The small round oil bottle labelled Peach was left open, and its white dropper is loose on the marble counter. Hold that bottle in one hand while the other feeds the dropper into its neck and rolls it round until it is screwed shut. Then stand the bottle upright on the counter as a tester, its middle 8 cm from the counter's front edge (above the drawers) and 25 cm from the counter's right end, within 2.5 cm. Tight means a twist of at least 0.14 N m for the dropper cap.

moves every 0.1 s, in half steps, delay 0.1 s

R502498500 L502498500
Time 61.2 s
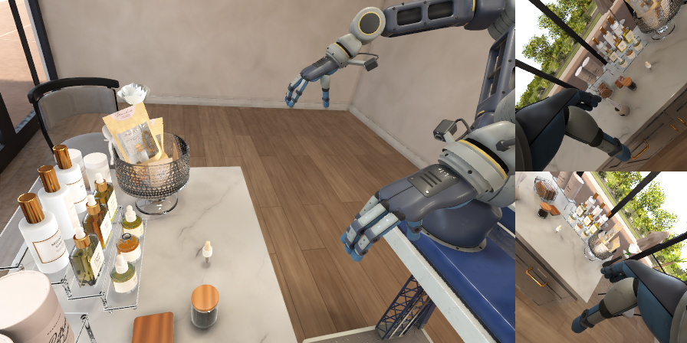C534 R541563426500600500403500477080t513490603i518589604m503590605r489590602e644497423 L550566314500600500597500523080t513510603i518411604m503411605r489410602e644476308

R502502500 L502504500
R502514498e500516500 L502516500e500516500
R502532498e500534500 L502530498e502534500
R502544500e500544500 L502544498e500544500
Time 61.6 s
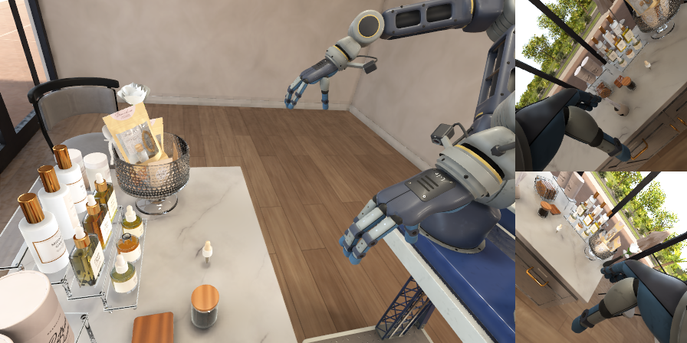C534 R541566426500600500403500477080t513490603i518589604m503590605r489590602e643500423 L550570314500600500597500523080t513510603i518411604m503411605r489410602e644479308

R502552500e500544502 L502552500e494542501
R502548500e500544502 L502548500e496542500
R502542500e500542500 L502542500e500542500
R502540500e500542500 L502540500e500542500
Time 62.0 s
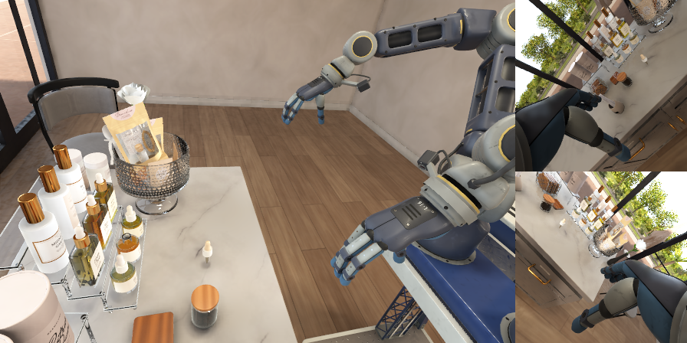C534 R541577426500600500403500477080t513490603i518589604m503590605r489590602e643510423 L550580315500600500597500523080t513510603i518411604m503411605r489410602e643488308

R502540498e500542500 L502540498e500542500
R502538498e502542498 L502538498e502542500
R502534500e502542498 L502536500e504542500
R502526500e502540496 L502528500e508542499
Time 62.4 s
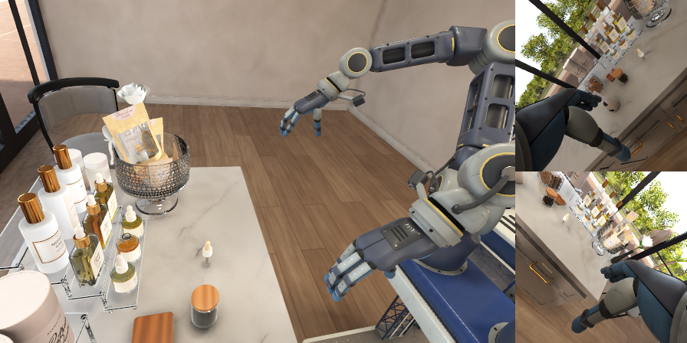C534 R541586426500600500403500477080t513490603i518589604m503590605r489590602e643519423 L550589314500600500597500523080t513510603i518411604m503411605r489410602e643497308

R502514500e502524496 L502514500e508526499
hold
hold
hold
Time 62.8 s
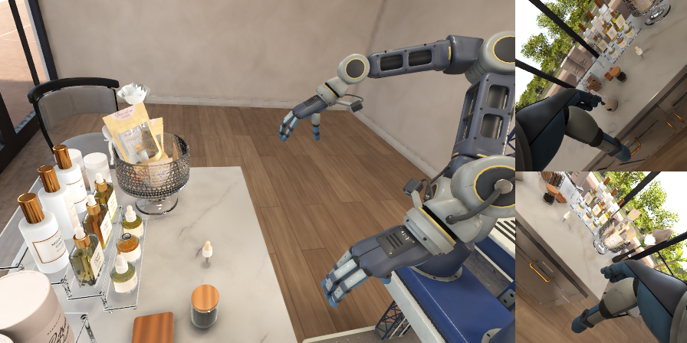C534 R541587427500600500403500477080t513490603i518589604m503590605r489590602e644522423 L550591314500600500597500523080t513510603i518411604m503411605r489410602e644501308

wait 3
Ri501500500r500487501
Ri502500500m501500500r500463494
Rm502500500r502447471
Rr502457456
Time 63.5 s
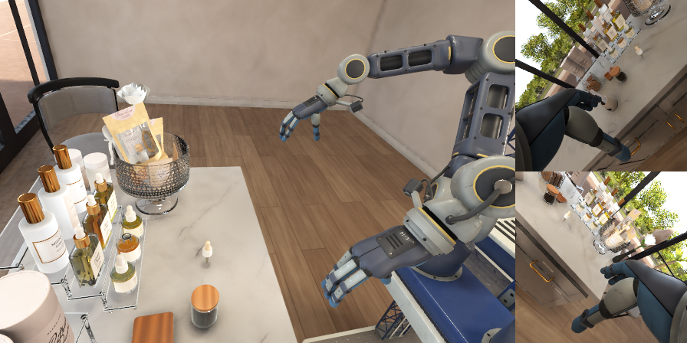C534 R541588426500600500403500477080t513490603i519589604m504590605r489566601e643522423 L550591314500600500597500523080t513510603i518411604m503411605r489410602e644501308

Rr502480462
Rr501495481
Rr500499494
Rr500500496
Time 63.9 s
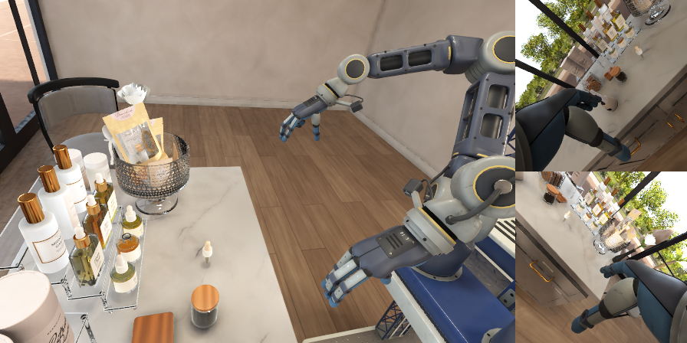C534 R541588426500600500403500477080t513489603i520589604m505590605r492533559e643522423 L550591314500600500597500523080t513510603i518411604m503411605r489410602e644501308

R502496500
R502490500502498500500
R502478500506498501500
R502468498510496501500e499478472
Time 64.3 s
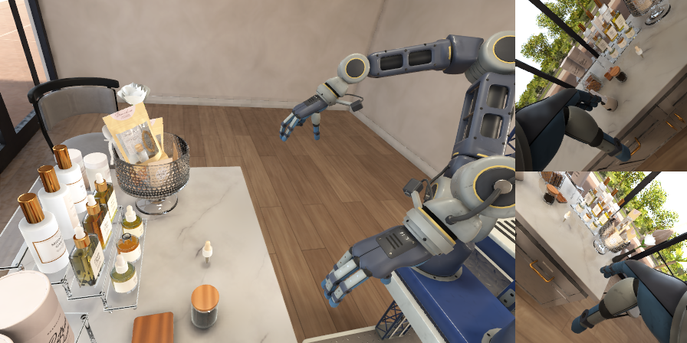C534 R541586427500600501403500476080t513489603i520589604m505590605r491534556e644521422 L550591314500600500597500523080t513510603i518411604m503411605r489410602e644501308

R500458498512494501500e499472462
R499448494514494502500e495468455
R495442489518492502500e494466447
R492436483520488500500e487462438
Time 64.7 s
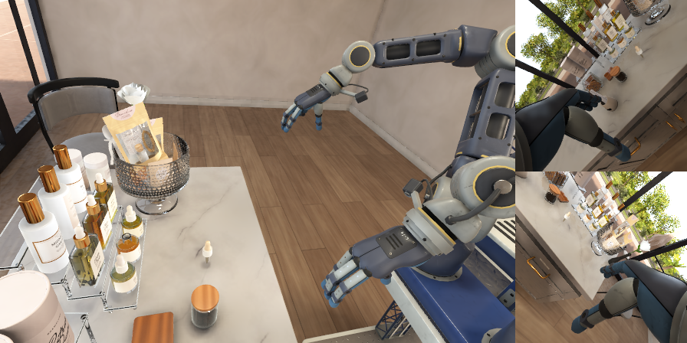C534 R541577426499599511404502472080t513489603i520589604m505590605r491534556e643514412 L550591314500600500597500523080t513510603i518411604m503411605r489410602e644501308

R489434475522484499500e482462431
R484434464522482499500e475460424
R479438455523480497500e467462420
R470444444523476493500e456466416
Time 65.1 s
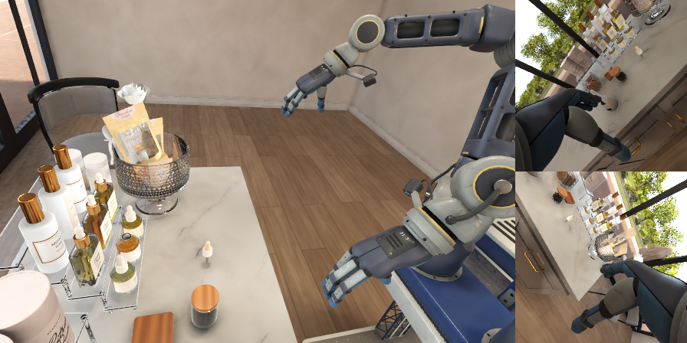C534 R537563420497596527408508462080t513489603i520589604m505590605r491534556e638506396 L550591314500600500597500523080t513510603i518411604m503411605r489410602e644501308

R463456435521474490500e446472415
R454470426520470488500e436478414
R447486419518466488500e425484417
R442502414514464486500e418492424
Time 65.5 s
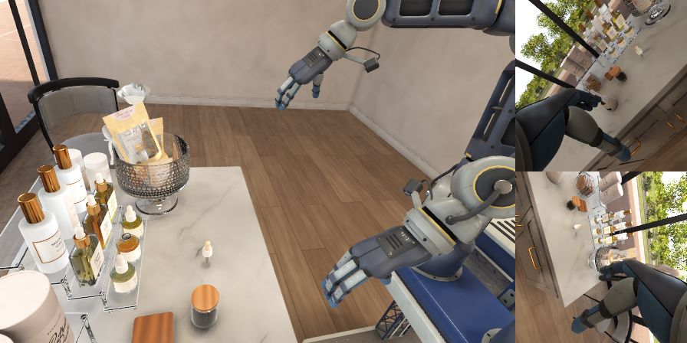C534 R528555406497591541419522446080t513489603i520589604m505590605r491534556e624501378 L550591314500600500597500523080t513510603i518411604m503411605r489410602e644501308

R438520414510462483500e410500431
R434538414506460481500e403508438
R434554415502460480500e399518450
R437568420496460481500e400526462
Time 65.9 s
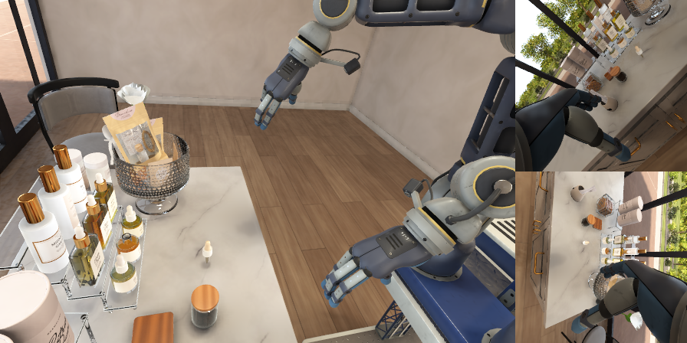C534 R514561388496589546442536427080t513489603i520589604m505590605r491534556e603503365 L550591314500600500597500523080t513510603i518411604m503411605r489410602e644501308

R443578425490460481500e401532472
R446582431484462482500
R451586436480464483500
R459586441477466487500
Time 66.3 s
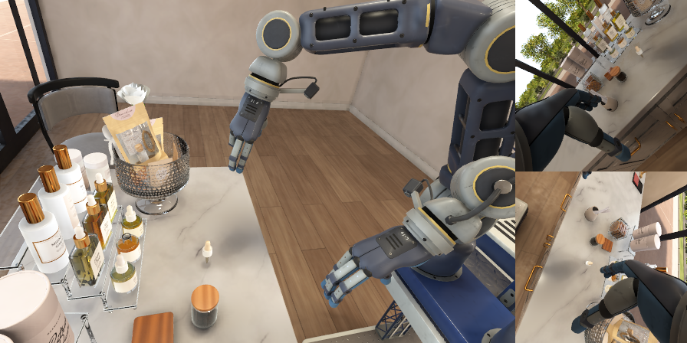C534 R501578372497593538470535411080t513489603i520589604m505590605r491534556e582511360 L550591314500600500597500523080t513510603i518411604m503411605r489410602e644501308

R466582448477470489500
R471574454475474491500
R475568461475478493500
R480560467474482495500
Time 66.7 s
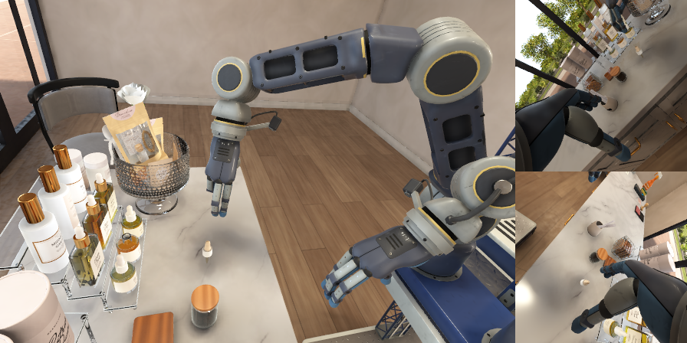C534 R493596360499598520493520402080t513489603i520589604m505590605r491534556e567521361 L550591314500600500597500523080t513510603i518411604m503411605r489410602e644501308

R485550472478484497500
R488538478480488498500
R492528483484492498500
R495520489488494499500
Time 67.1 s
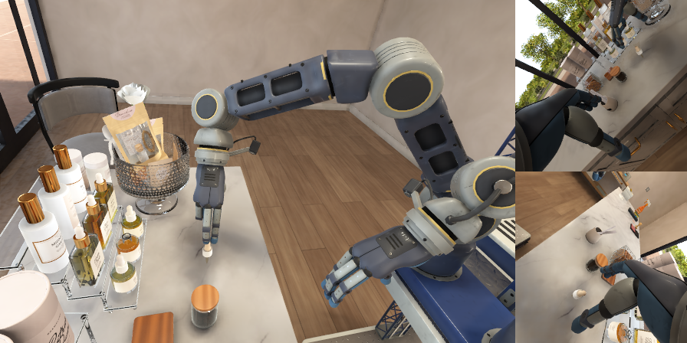C534 R490606354500600504504504400080t513489603i520589604m505590605r491534556e559528364 L550591314500600500597500523080t513510603i518411604m503411605r489410602e644501308

R499510492e490510513
R500504498496500500500
hold
hold
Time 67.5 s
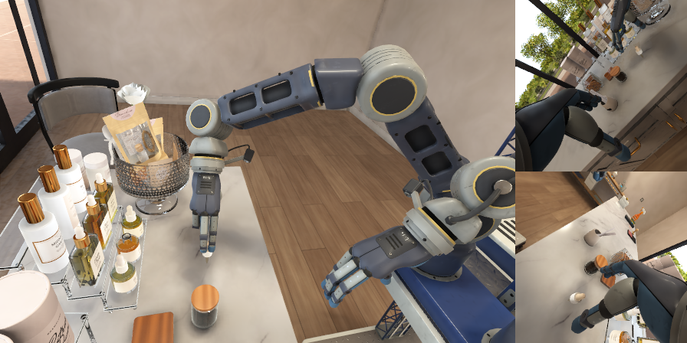C534 R489608353500600500506500400080t513489603i520589604m505590605r491534556e557529366 L550591314500600500597500523080t513510603i518411604m503411605r489410602e644501308

hold
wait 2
R504496500
hold
hold
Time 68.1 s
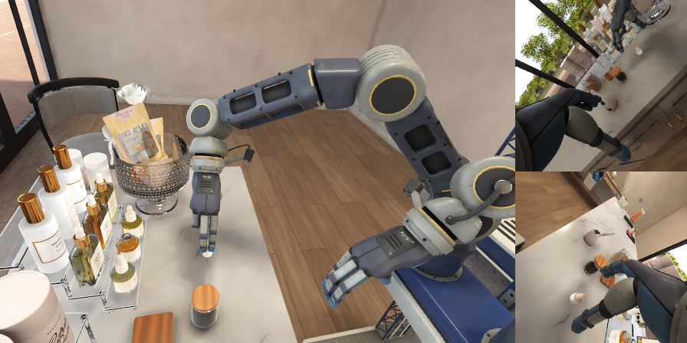C534 R489608353500600500506500400080t513489603i520589604m505590605r491534556e558529366 L550591314500600500597500523080t513510603i518411604m503411605r489410602e644501308

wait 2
L499500506504500500500
L494506517510502503500
L486512529516504504500
L479516540524504505500
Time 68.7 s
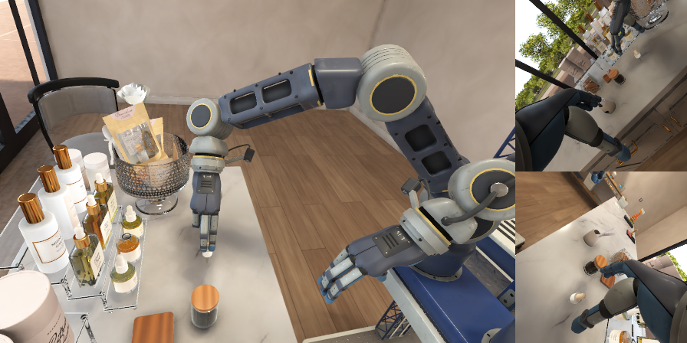C534 R489608353500600500506500400080t513489603i520589604m505590605r491534556e558529366 L548592318499600506598500522080t513510603i518411604m503411605r489410602e642501307

L472516551533502508500
L467516560539500511500
L460512564545498513500
L454506563548496516500
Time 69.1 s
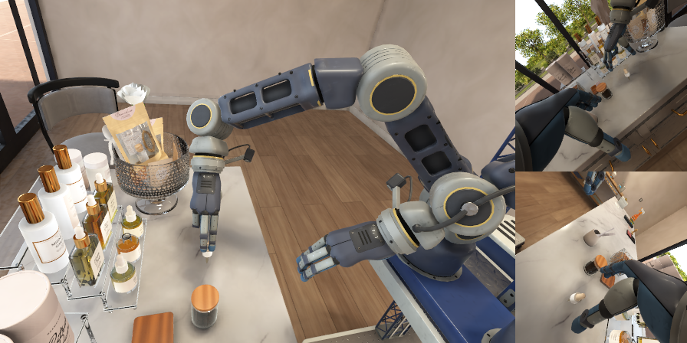C534 R489608353500600500506500400080t513489603i520589604m505590605r491534556e558529366 L541596331492594534598501522080t513510603i518411604m503411605r489410602e631501304

L449500556550490518500e430510476
L446494546552484520500
L442488527554478523500
L442486517551474524500e423522467
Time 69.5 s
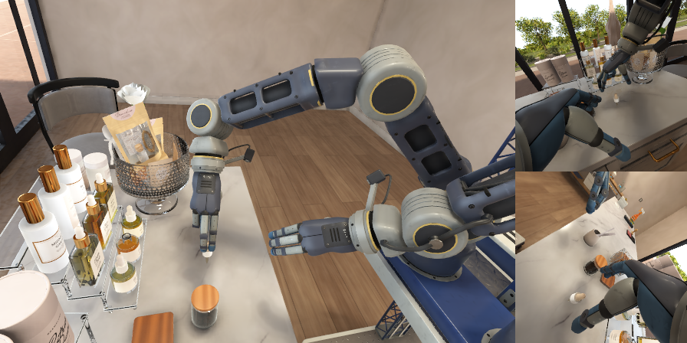C534 R489608353500600500506500400080t513489603i520589604m505590605r491534556e558529366 L528594342474573564594504533080t513510603i518411604m503411605r489410602e616504299

L442486497548468524500e424526461
L446486479542464523500e430530461
L454488466538462523500e436532464
L461492455532460520500e442532465
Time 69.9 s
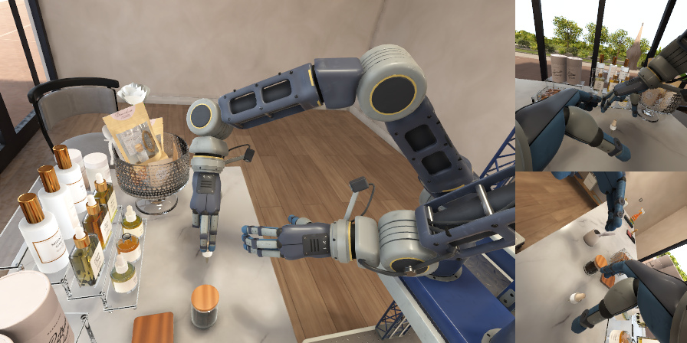C534 R489608353500600500506500400080t513489603i520589604m505590605r491534556e558529366 L515591339447544572582505557080t513510603i518411604m503411605r489410602e602509291

L470496450526460517500e448532466
L478500447520462515500e453532468
L486504450517466512500e461530473
L491504457511472509500e468526478
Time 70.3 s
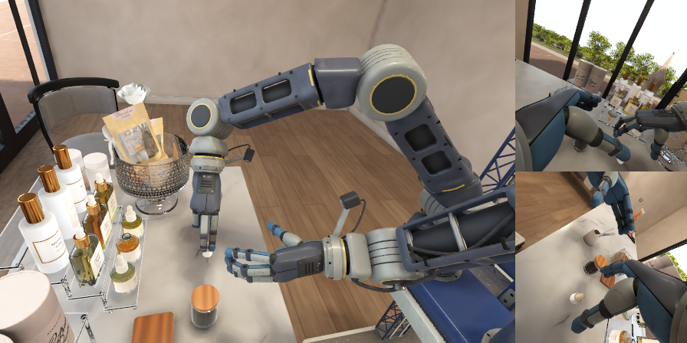C534 R489608353500600500506500400080t513489603i520589604m505590605r491534556e558529366 L509591327424526560562501578080t513510603i518411604m503411605r489410602e592516285

L496504465507478507500e478520483
L499502476505484505500e485514488
L502502486e491508493
Le496502498
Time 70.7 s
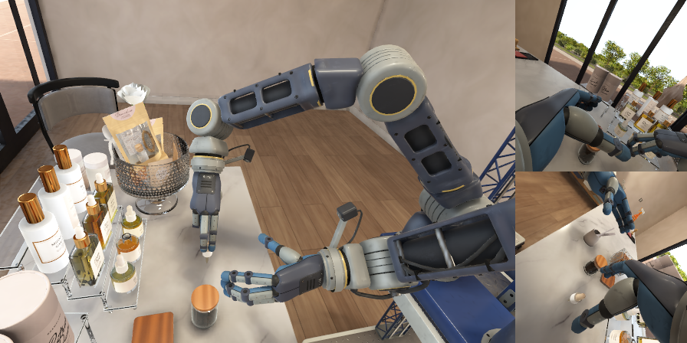C534 R489608353500600500506500400080t513489603i520589604m505590605r491534556e558529366 L508592321417521551553500585080t513510603i518411604m503411605r489410602e589519282

L502498500500498500500
hold
hold
R502510498t500508501i500490501m500492500 Lt500493501i500508501m500508500r500508500
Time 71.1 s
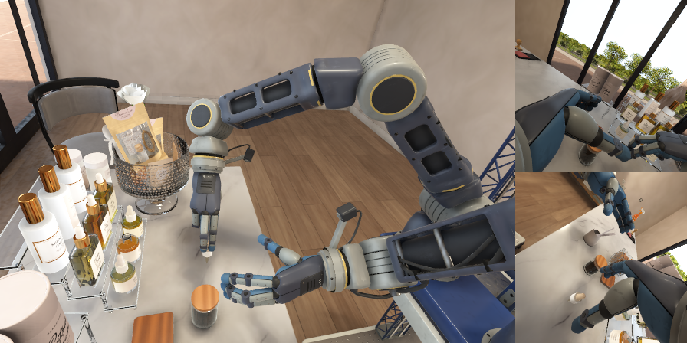C534 R489608353500600500506500400080t513489603i520589604m505590605r491534556e558529366 L508592321416521551552500586080t513510603i518411604m503411605r489410602e588519282

R500524498t500512501i500485501m500488500 Lt500489501i500512501m500512500r500512500
R500534498t500513501m500488500 Lt500489501i500513501m500512500r500512500
R500536498t500512500i500489500m500488500 Lt500488500i500511500m500512500r500512500
R500536500t500512500i500489500m500488500 Lt500495500i500502500m500501500r500506500
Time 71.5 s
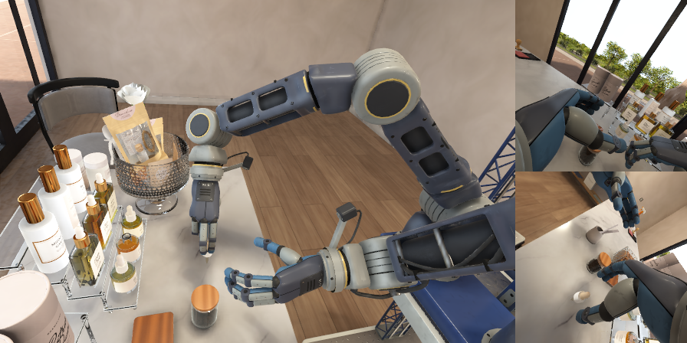C534 R489615352501600500506500400059t513503605i520574605m505576605r491534556e555532366 L508592321416521551552500586061t513498605i518425606m503424605r490423602e589519282

R500532500t500511500i500495500m500488500 Lt501481500i500509500m500505500r500506500
R502530500t500506500i500495500m500495500 Lt500495500i500501500m500502500
R502528500t500504500m500496500 Lt501481498i500510499m500507499r500502500
R502524500t500508499i500494499m500496499r500500499 Lt499505500i500499500m500503500
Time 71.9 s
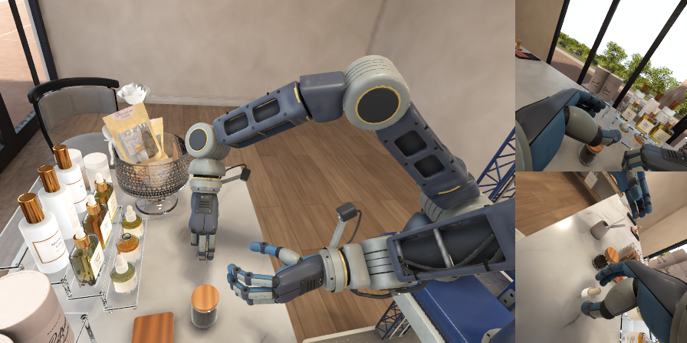C534 R489622352501600500506500400041t513512605i520566606m505567605r491534556e553534367 L508592321416521551552500586044t513486605i518431606m503428605r490429602e589519282

R502522500t500502500i500498500m500498500 Lm500501500
R502512500t501512498i500493499m500493498r500500499 Lt499510500i500496500
Rt500497500i500501500m500501500r501500500
Ri500502500
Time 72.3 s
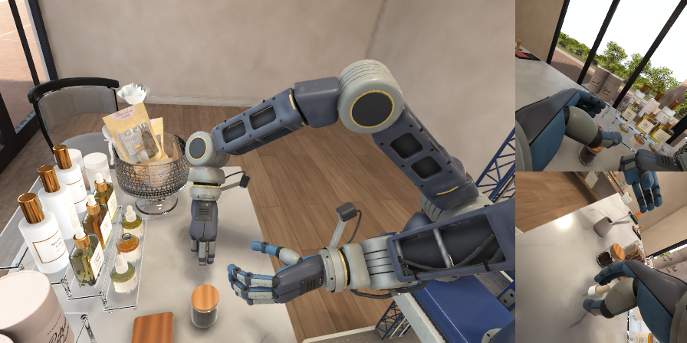C534 R489625352501600500506500400028t513520604i520561605m505561604r492534555e552536367 L508592321416521551552500586049t512491605i518430605m503429605r490429602e589519282

Rr500500501
hold
hold
L504496500
hold
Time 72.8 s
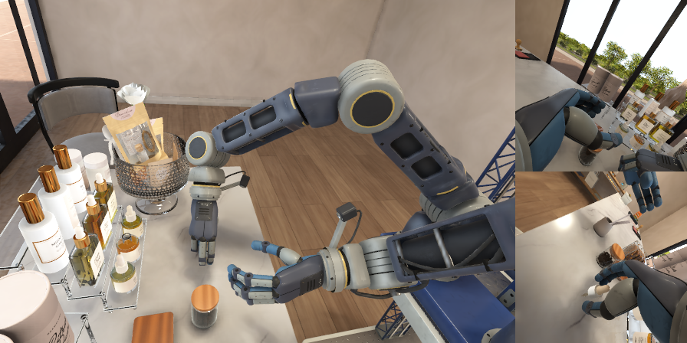C534 R489625352500600500506500400038t513514604i520565605m505565605r492534556e552536367 L508591322416521551552500586050t512492604i518429605m503429605r490429602e589519282

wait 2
Rt500512500i500489500m500489500
Rt500506500i500498500m500498500r500500499
Rt501518496i499492498m500492498r500500498
Rt500503500i500495500m500495500r500500499
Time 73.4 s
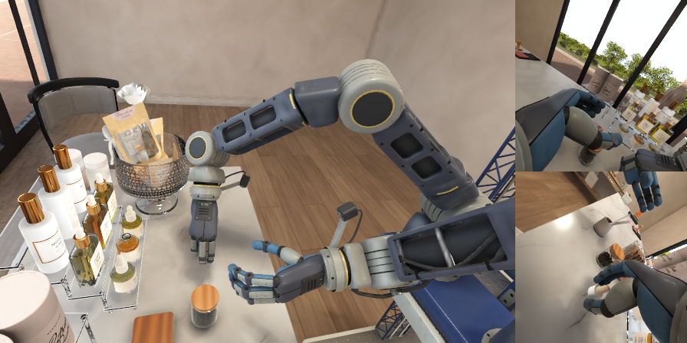C534 R489625352500600500506500400026t513521604i520559605m505559605r492534555e552536367 L508591322416521551552500586050t512492604i518429605m503429605r490429602e589519282

Rt500502501i500496501m500496501
Rt500496501i501502501m500501501r500500501
Rt502515495i499496498m500496498r500500499
Rt504531486i498485494m499485493r500500497
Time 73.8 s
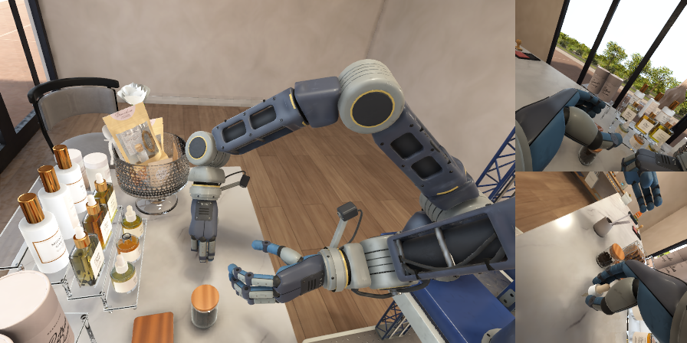C534 R489625352500600500506500400020t513524604i520557606m505556605r492534555e552536367 L508591322416521551552500586050t512492604i518429605m503429605r490429602e589519282

Rt504535482i498480493m499481491
Ri498480493m499481491
Rr500500498
Rt503529485i497484494m501483493r500500498
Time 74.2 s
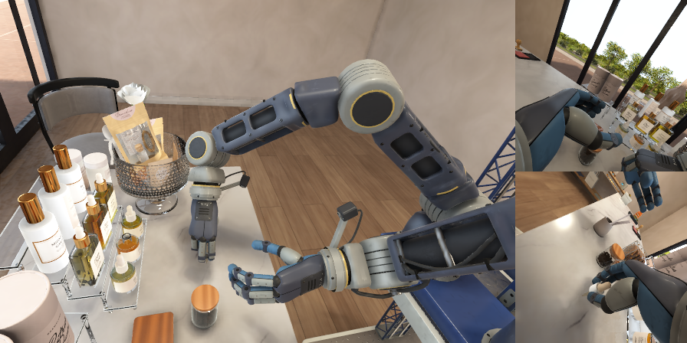C534 R489625352500600500506500400011t514530603i521553605m502554604r492534552e552536367 L508591322416521551552500586050t512492604i518429605m503429605r490429602e589519282

Rt502524488i497487495m503486494r500500498
R502490500t500518492i497491497m503490496r500500498
R502476500t499514495i497493498m502492497r500501498
R502452500t499510497i498495499m501494498r500501498
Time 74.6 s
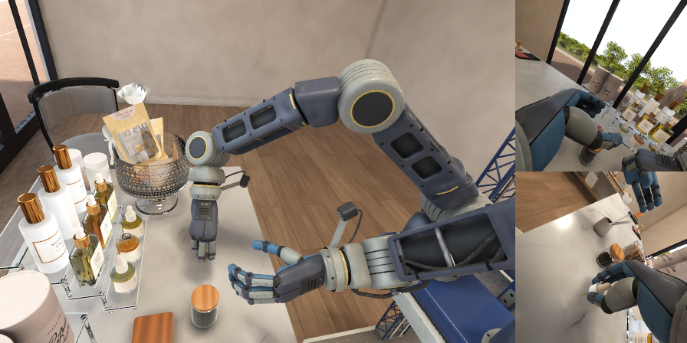C534 R489624352501600500506500400013t514528603i520554605m504554605r492534549e553535367 L508591322416521551552500586050t512492604i518429605m503429605r490429602e589519282

R502430500t499508498i499496499m501495498e521474490
R505412513500498500500t499508498i499497499m501496498r500501499 L498500504500498500500
R506408533500494500500t499507498r500501499 L491506511500494500500
R509418561500492500500t500509497 L477512523500488500500
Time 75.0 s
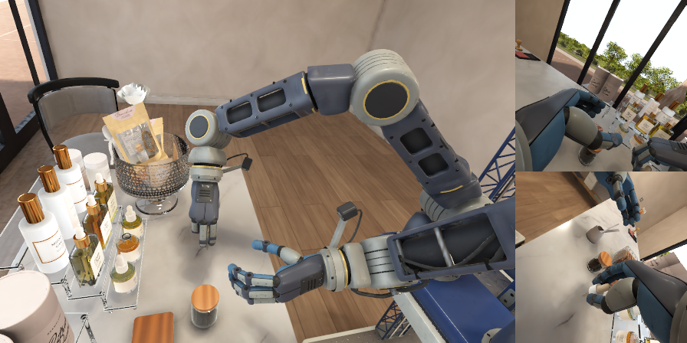C534 R489608354500600500507500400015t512527604i519554605m505555605r492535548e558529367 L507592322416521550551500586050t512492604i518429605m503429605r490429602e587520283

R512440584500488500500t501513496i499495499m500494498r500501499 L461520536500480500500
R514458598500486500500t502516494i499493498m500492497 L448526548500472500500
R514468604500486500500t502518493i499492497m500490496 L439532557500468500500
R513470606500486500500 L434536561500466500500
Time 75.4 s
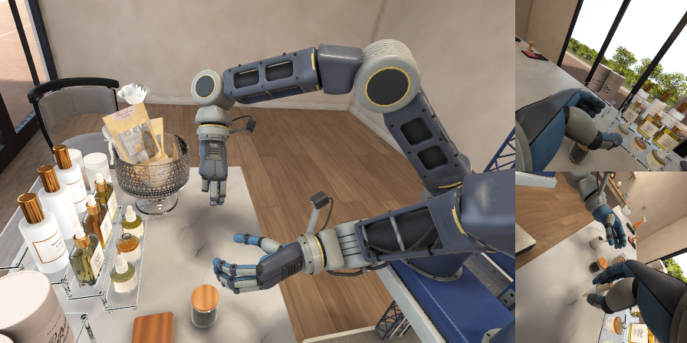C534 R491597372500600500516500401014t512528604i519554605m505555605r492536547e558529377 L497597330409521535536500593050t512492604i518429605m503429605r490429602e573530293

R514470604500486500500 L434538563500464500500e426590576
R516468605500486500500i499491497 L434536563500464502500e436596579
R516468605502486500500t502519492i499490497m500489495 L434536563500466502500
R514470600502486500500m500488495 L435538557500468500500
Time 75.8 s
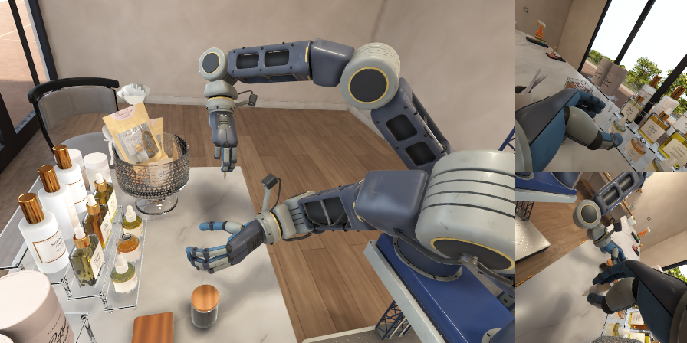C534 R494590395500600500526500403013t513528603i520553604m505556605r492536547e557533388 L482605342403521510511500599050t512492604i518429605m503429605r490429602e559550310

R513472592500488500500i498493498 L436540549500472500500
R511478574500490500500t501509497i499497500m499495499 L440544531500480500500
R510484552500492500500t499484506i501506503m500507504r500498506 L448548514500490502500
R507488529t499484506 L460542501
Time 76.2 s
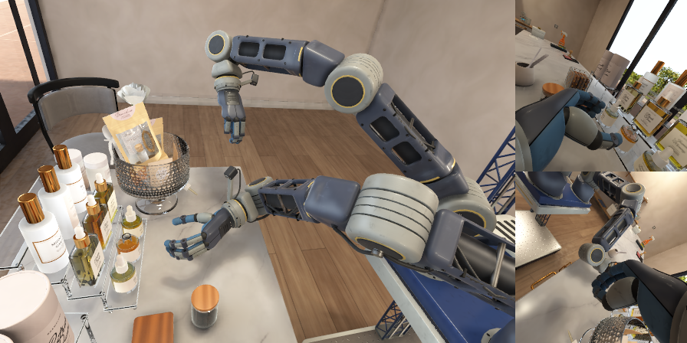C534 R496585413500600500534500406000t513541599i519548603m505546602r492536547e555541398 L469615351403522493492500600050t512492604i518429605m503429605r490429602e555570325

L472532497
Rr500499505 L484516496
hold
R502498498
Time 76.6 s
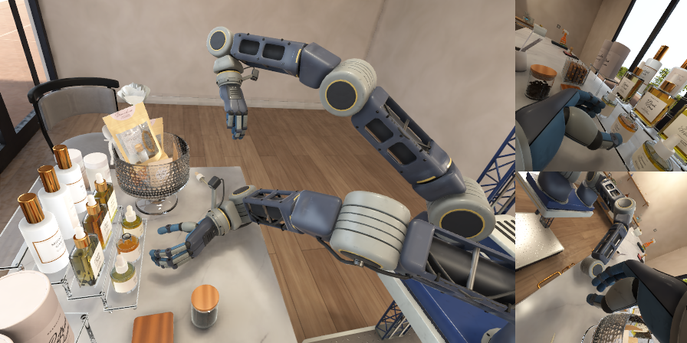C534 R496584416500600500535500406014t512526605i520553606m505553605r492534554e554542399 L463621351402521492492500600050t512492604i518429605m503429605r490429602e554576327

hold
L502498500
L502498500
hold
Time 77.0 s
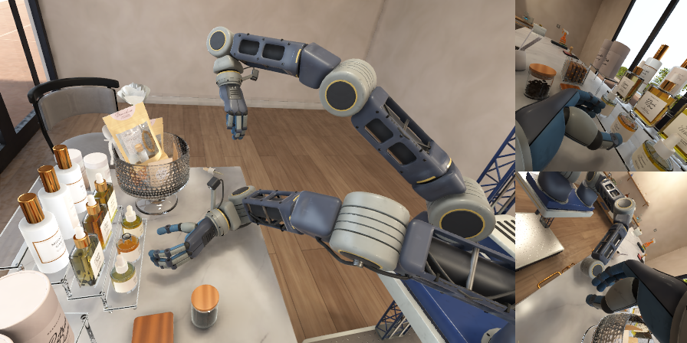C534 R496584416500600500535500406015t512525605i520553606m505553605r492534556e554542399 L463621351402521492492500600050t512492604i518429605m503429605r490429602e554576327

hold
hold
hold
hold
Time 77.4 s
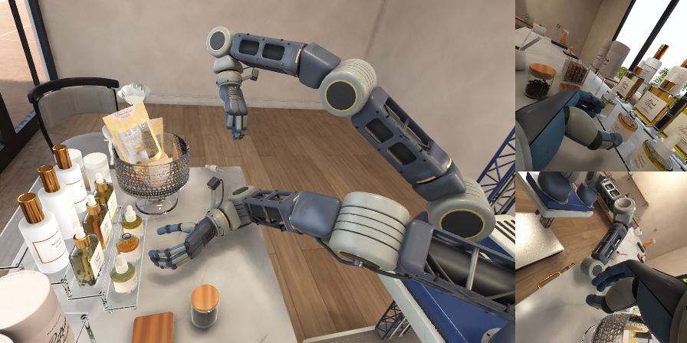C534 R496584415500600500535500406015t512525605i520553606m505553605r492534556e554542399 L463621351402521492492500600050t512492604i518429605m503429605r490429602e554576327

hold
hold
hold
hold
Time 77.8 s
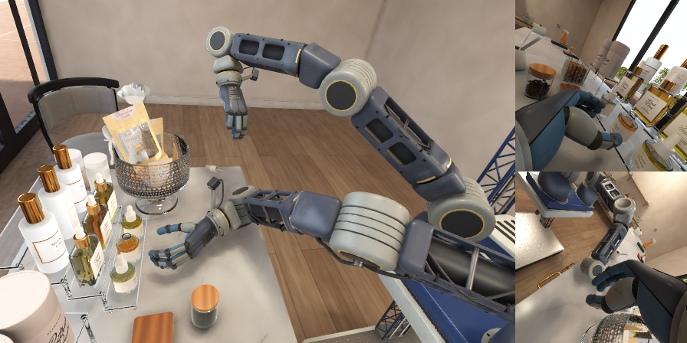C534 R496584415500600500535500406015t512525605i520553606m505553605r492534556e554542399 L463621351402521492492500600050t512492604i518429605m503429605r490429602e554576327

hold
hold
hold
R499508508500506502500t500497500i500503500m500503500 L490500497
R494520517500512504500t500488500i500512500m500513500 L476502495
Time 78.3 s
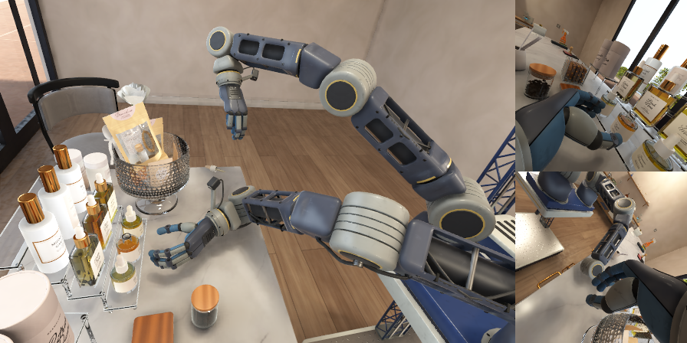C534 R496585416500600500535500406015t512525605i520553606m505553605r492534556e554542400 L463621351402521492492500600050t512492604i518429605m503429605r490429602e554576328

R486538531499520508500t500488500 L466504494
R479550544501528510500 L463506493
R473562553501536512500 L464506496
R471570559501540512500 L468504496
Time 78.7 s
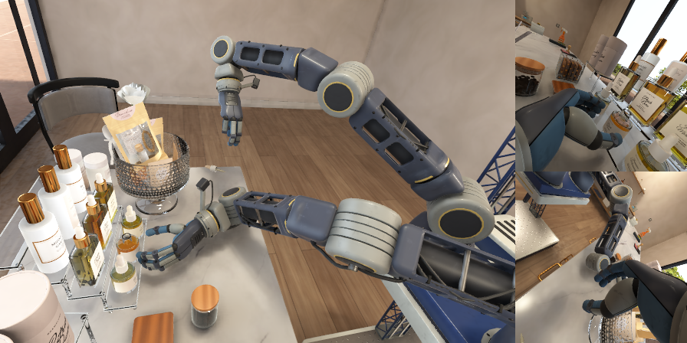C534 R492594423494600500518501402038t512514605i520565606m505565605r492534556e554546405 L455623350402521492492500600050t512492604i518429605m503429605r490429602e554584331

R471574561500540514500 L472504499
R469574559500540514500 L476502497
R471566555498538514500 L486500496
R476556547499532512500
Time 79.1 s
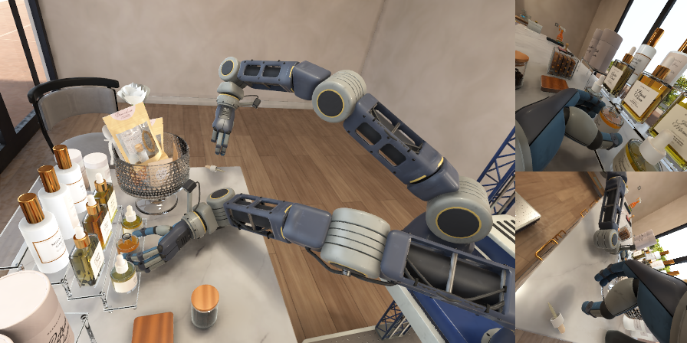C534 R484610436485599503488501401039t512513605i520565606m505566605r492534556e555553413 L449624349403521492492500600050t512492604i518429605m503429605r490429602e555591334

R484542536501524508500
R489526523501516506500
R495510509502508504500
R500502502
